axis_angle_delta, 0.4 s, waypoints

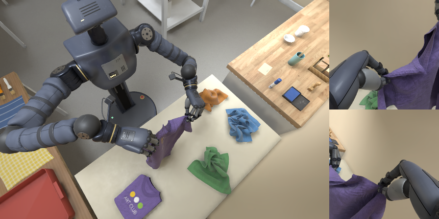R 583 -93 1281, 39 33 -86, 66 54 52, 0, tips 16 39 125, 21 50 126, 7 50 126, -12 47 122, -28 49 109. L 576 105 1153, 39 -59 -70, -86 4 -51, 0, tips 15 -39 125, 21 -49 125, 8 -50 126, -12 -47 121, -28 -49 109. Base. Camera 684 -140 1839, -29 26 -92, 63 78 2

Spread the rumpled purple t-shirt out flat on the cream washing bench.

right position: -1.6 -1.4 -1.5; rotation: -0.30 0.45 -0.84 6.2; thumb: 0.5 3.7 -2.0; index: -0.3 -2.3 -1.1; middle: -0.3 -1.2 -0.7; little: 0.0 0.0 0.0
left position: -1.1 1.0 2.8; rotation: 0.98 0.04 -0.18 11.9; thumb: 0.6 -3.9 -2.1; index: -0.3 2.1 -1.1; middle: -0.3 1.3 -0.7; ring: 0.0 0.0 0.0; little: 0.0 0.0 0.0
